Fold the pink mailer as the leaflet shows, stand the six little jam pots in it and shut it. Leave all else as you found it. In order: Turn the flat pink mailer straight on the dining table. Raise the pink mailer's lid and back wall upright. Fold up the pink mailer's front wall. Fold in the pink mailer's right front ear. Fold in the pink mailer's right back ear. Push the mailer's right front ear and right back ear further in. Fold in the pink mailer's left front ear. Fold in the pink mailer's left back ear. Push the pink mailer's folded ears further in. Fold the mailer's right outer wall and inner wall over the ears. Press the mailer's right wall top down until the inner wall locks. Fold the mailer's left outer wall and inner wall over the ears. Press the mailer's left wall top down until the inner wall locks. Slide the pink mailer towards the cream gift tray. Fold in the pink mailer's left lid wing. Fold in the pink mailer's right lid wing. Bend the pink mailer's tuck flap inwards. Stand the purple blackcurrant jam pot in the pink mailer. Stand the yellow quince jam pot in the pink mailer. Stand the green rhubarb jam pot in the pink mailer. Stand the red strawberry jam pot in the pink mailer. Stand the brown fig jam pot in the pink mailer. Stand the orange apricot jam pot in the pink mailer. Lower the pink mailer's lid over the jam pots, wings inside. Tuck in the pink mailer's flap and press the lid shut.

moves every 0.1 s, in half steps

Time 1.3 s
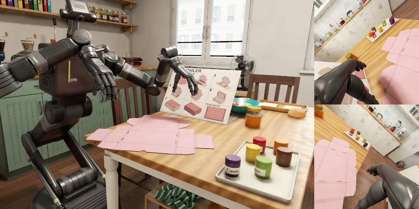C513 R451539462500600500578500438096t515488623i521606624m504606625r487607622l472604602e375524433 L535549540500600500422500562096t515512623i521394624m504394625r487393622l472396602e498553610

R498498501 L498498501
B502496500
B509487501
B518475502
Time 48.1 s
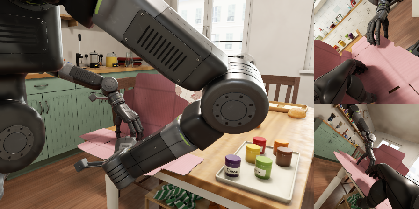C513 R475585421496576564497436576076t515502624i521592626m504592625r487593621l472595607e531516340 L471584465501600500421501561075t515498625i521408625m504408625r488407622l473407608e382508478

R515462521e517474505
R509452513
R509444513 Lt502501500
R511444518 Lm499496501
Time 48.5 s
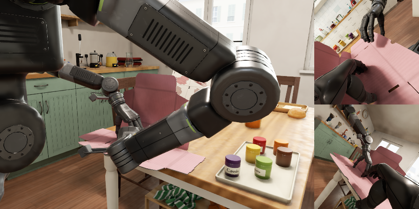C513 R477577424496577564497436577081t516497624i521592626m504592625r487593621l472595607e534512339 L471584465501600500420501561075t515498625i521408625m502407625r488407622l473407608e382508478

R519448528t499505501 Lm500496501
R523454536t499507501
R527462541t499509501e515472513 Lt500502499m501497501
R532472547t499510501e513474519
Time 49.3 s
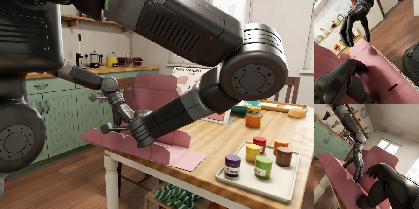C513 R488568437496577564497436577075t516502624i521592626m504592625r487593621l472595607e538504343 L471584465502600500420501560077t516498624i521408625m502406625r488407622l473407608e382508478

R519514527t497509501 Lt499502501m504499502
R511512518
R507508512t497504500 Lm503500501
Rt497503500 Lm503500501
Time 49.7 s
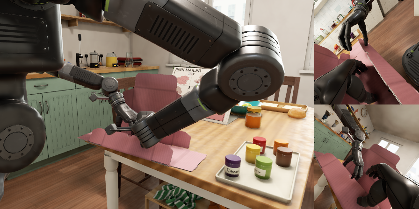C513 R489570440496577564497436577072t516505625i521592626m504592625r487593621l472595607e538504345 L472584465501600500420501560077t516499625i521408625m504406626r488407622l473407608e382508478

R507496510t497502500
R512482516t497501500 Lt498502499
R517468522 Lm502501501
R518458524t496503500e513472506 Lm501501501
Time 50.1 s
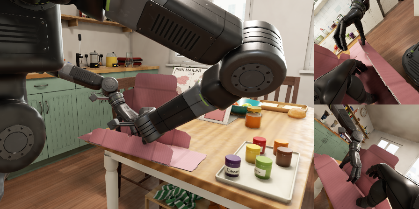C513 R491566442496577564497436577076t516502625i521592626m504592625r487593621l472595607e538503345 L472584465502600500420501560077t515499624i521408625m505406626r488407622l473407608e382508478

R515464521t496503500
R509480513 Lm501502501
hold
Rt500499500
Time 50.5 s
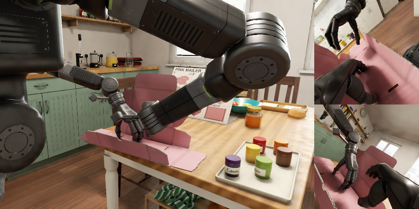C513 R493562444496577564497436577073t512504625i521592626m504592625r487593621l472595607e540499346 L472584465502600500420501560077t515499624i521408625m505406625r488407622l473407608e382508478

Rt502497500
Lm501502501
Rt502498500
Lm500503500
R492494491 L488514497501504504500
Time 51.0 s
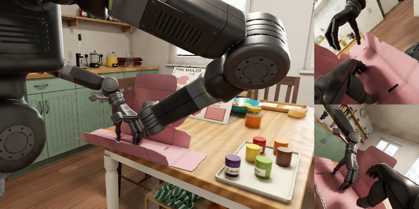C513 R493563444496577564497436576076t515502625i521592626m504592625r487593621l472595607e540499346 L472584465502600500420501560077t515500624i521408625m504407625r488407622l473407608e382508478

R482486476 L488510497501510504500t498500500
R470476460 L487508494501516502500m501503501
R461470449e504492472 L486506492499520502500i500499500
R455474441e502496473 L486512490499518502500m502503501
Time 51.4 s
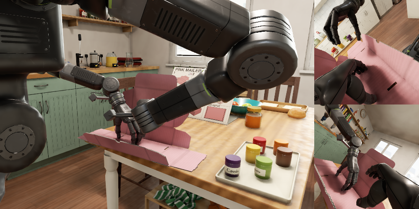C513 R488559438496577564497436577076t515502625i521592626m504592625r487593621l472595607e540499341 L471584464501600500425501566077t514499624i521408625m503408625r488407622l473407608e383508478

R453484438e499502475 L490520493501512502500
R453500440 L491524495t500499501
R456518443 L490524497t500498501
R462534451 Lt500497501m501499502
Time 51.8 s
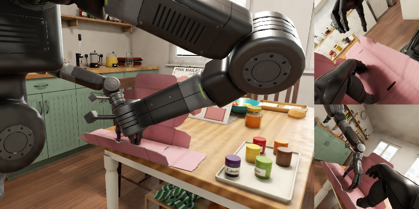C513 R479558426497576564497436576076t515502625i521592626m504592625r487593621l472595607e539501337 L471585463502600501428501569077t514501624i521408625m504411625r488407622l473407608e384508478

R472544467 L490524499499502504500m502498502
R484548483e486528506 Lt500496501m502497502
R493548496e488524513 Lt500496500
R499536502e492516512 Lt500495500m501496501
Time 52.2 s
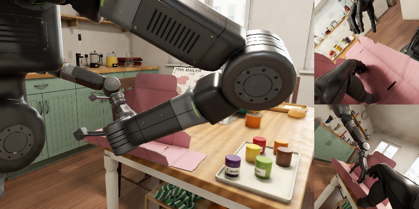C513 R476567421497576565497435576076t515502625i521592626m504592625r487593621l472595607e537506336 L471584464502600500428501570077t515501625i521407625m504410625r488407622l473407608e384508478

R501520502
Lt499495500m501495501
Lt499494501m501495502
Li500501500
hold
L492512500m500494502
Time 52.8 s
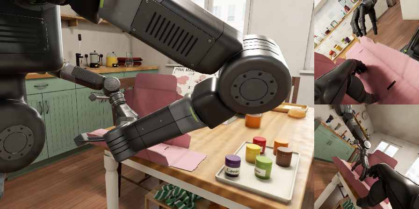C513 R476570421496576564497436576076t515502625i521592626m504592625r487593621l472595607e536508337 L471584464502600500428501570077t515500625i521408625m504409625r488407622l473407608e384508478

L494502500499500504500t499494500e501492504
L499500504499488504500
R501500502 L504500507499476502500t500498500
R508502507500498500500 L505502510501468502500t501503500
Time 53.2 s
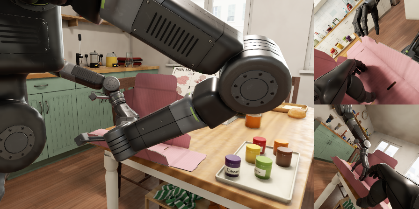C513 R476570422496577564497436577076t515502625i521592626m504592625r487593621l472595607e536508337 L471584465501600499424501564073t514494625i521408625m505405627r488407622l473407608e383507479

R518504511500494500500 L505506510502470501500t501504500m499498500
R523506515500490500500 L502514507502480501500
R527508516500488500500 L501522504m499501499
R524508517500490500500 L497524503t500501500m498502500
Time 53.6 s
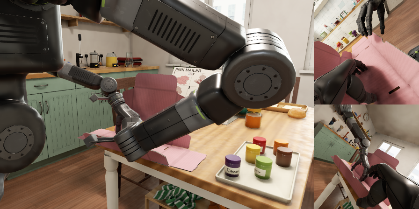C513 R479571424493576564493436576076t515502625i521592626m504592625r487593621l472595607e537505337 L472584465502600500416501554078t515499625i521408625m506404626r488407622l473407608e382507479

R527504522500492500500 Lm498502500
R525492530 Lm497502500
R527480541e509478517 L491522504499498502500
R528478548 Lm497502501
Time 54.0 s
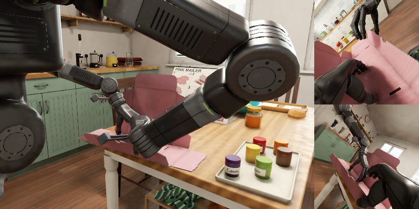C513 R484570429491576564490435576076t515502625i521592626m504592625r487593621l472595607e539502339 L473585465501600500416501553079t515500624i521408625m504406625r488407622l473407608e382507479

R529482550 Lt499498500m498503501
R530492553
R530500553 Lt500497500
R528510548t498503500 Li501500500m499504501
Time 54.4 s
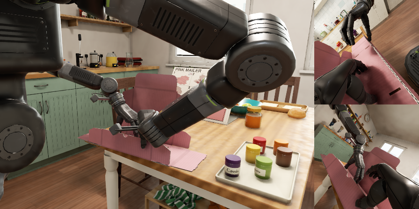C513 R490568438490577564490436576079t517499625i521592626m504592625r487593621l472595607e540500343 L473585465501600500415501553079t515500624i520408625m504406625r488407622l473407608e382507479

R522514538t497504500e498502529 Lt500496500
R515514525e498502522
R508508515t496506500e499502512 Lm500504502
R504506509t495506500 Lt499495501m501505502
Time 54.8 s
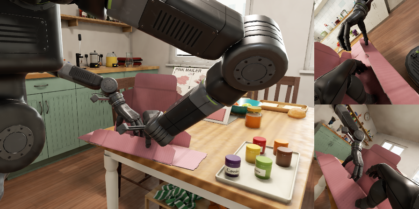C513 R493570442490577563490436576079t517498624i521592626m504592625r487593621l472595607e539500347 L473585466501600500415501553079t515500624i521408625m503406625r488407622l473407608e382507479

R504502509
R508490515t495507500
R511474520 L491522502t499494501m501505501
R514462525t495507500 Lm501506501
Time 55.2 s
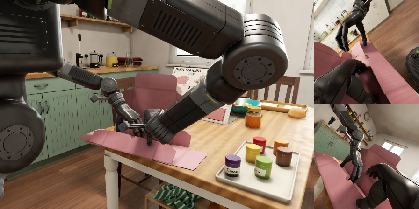C513 R494568444490577563490436576076t515501624i521592626m504592625r487593621l472595607e540499347 L473584466502600500415502553079t516501624i522408625m503406625r488407622l473407608e382507479

R514460525 Lt499493501m502506501
R509470517501498498500
Rt499500501
Rt502496501 Lt497492500
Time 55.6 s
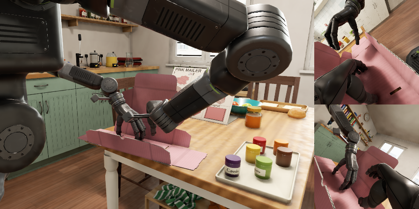C513 R496562447491577563489436576072t512506624i521592626m504592625r487593621l472595607e541496347 L473584466502600500415501552079t517501624i522408625m504406625r488407622l473407608e382507479

Rt503496500 Lm501507501
R499500502
Lt497491501
Lt496491501
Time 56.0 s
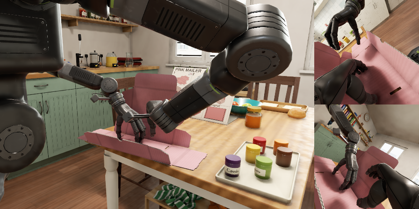C513 R496562447491577563489436576076t515502624i521592626m504592625r487593621l472595607e541496347 L473584466502600500415502552079t516500624i522408625m504406625r488407622l473407608e382507479

R508498494494502507500t500505500i500497500m500495500r500495500l501496502
R525496480485504516500e511474478 Lt496491500m500508501
R541494468474506524500t500505500i500497500m500495500r500495500 Lt496490500
R545492461471508527500t500505500i500497500m500495500r500495500l500494501
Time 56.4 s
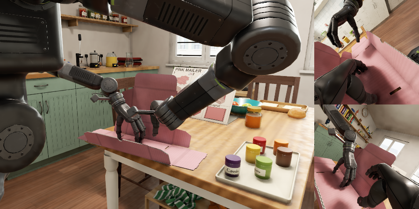C513 R500562444485581557496442581067t515506624i521589626m504588625r487588621l473591609e542492343 L473584466502600500415501552078t516500624i522408625m504406625r488407622l473407608e382507479

R547492462469508528500t500505500i500497500m500495500r500495500l500494501
R547492462469508528500t500505500i500497500m500495500r500495500l500495500 Lm501509500
R545496459469508528500t500504500i500497500m500495500r500495500l500496500
R544502457470508531500t500504500i500496500m500495500r500495500l500496500
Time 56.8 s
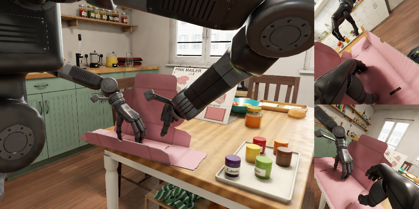C513 R508561435472587541511460591056t515512624i521585626m504581625r487582621l473583609e544485335 L473584466502600500415501552077t515499624i521408625m504407625r488407622l473407608e382507479

R538512449472508531500t500504500m500495500r500495500l500496500 Lt496490501
R528524439475510534500t500504500i500496500m500495500r500495500l500496500 Lm501508501
R519538428479512536500t500504500i500496500m500495500r500495500l500496500e473544421
R513548420483514537500t500504500i500496500m500495500r500495500l500496500e465550419
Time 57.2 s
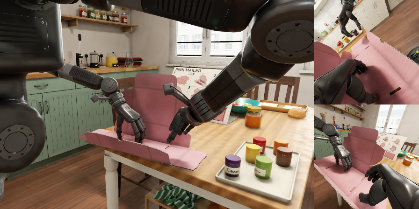C513 R513565423454584529524480595046t515517624i521581626m504575625r487575621l473578609e541489322 L473584466501600500415501552077t515499625i521408625m504408625r488407622l473407608e382507479

R507554419485514537500t500504500i500495500m500495500r500495500l500496500
R503556418485516537500t500504500i500495500m500495500r500495500l500496500
R490554443489514532500t500504500i500494500m500495500r500495500l500496500
R465546484491510522500t500504500i500494500m500495500r500495500l500496500
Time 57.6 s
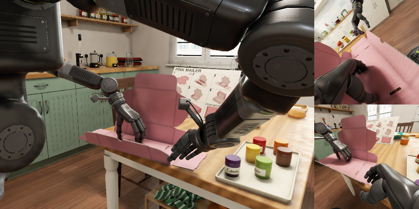C513 R513575407438573527536496593035t515522624i521574626m504568625r487569621l473573609e535496310 L473584466501600500415501552077t515499625i522408625m504408625r488407622l473407608e382507479

R454532528494502513500t500504500i500494500m500495500r500495500l500496500 Lt497490500
R469512557496494505500t500504500i500499500m500495500r500495500l500495500
R487494571499486502500t500504500m500496501r500495500l500495500
R498482579500480500500t500504500m500500503r500495500l500495500 Lt500490500m500504501
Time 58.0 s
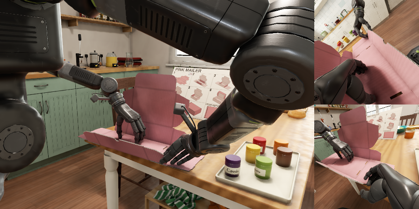C513 R508579414433570524534500594021t515526624i521571626m504555622r487563621l472567609e536501318 L473585466501600501415501553074t511499624i522408625m505413625r488407622l473407608e382507479

R493476581500476500500t500505500m500501503r500495500l500494500 Lt502490501m500501502
R479478579500476500500t500505500m500503505r500495500l500494500 Lt503490501i499500500m499499502
R458484571500474500500t500505500m499504505r500495500l500494500 Lt504490501m499498502
R441494560500472500500t500501500m499503505r500495500l500494500 Lt505490501m498496502
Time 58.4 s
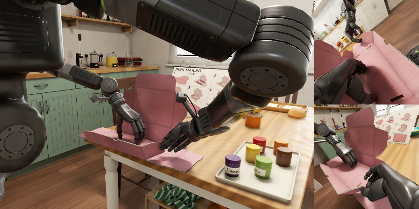C513 R506575428430570514520500598017t514530625i521571626m504553624r487556622l472559610e539500333 L473584466501600500415501553072t510498624i521408625m506414625r488407622l473407608e382507479

R433500545500472500500t502508498i500495499m500501500r500501500l500500499 Lt506491501m498494502
R431508528498474499500t504510497i500493498m501497497l500502500 Lt507491501m497493502
R441512510498480499500t506510498i500494499m501494496 Lt508492501m497493502
R454514499498486499500t507510498m500492496r500499499 Lm497492501
